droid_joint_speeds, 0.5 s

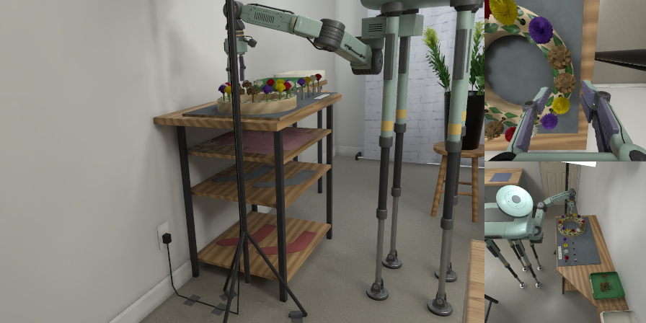R joints -88 108 78 72 -104 -106 11, 606 440 1004, 1 0 -100, -1 100 0, 56. Torso joints 606. Base. Camera -249 1802 1130, 51 -81 -28, -85 -52 -6

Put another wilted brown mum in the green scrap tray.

[-0.04, -0.08, 0.02, 0.11, 0.05, 0.06, -0.04, 0.53, 0.000, 0.000, 0.000, 0.000]
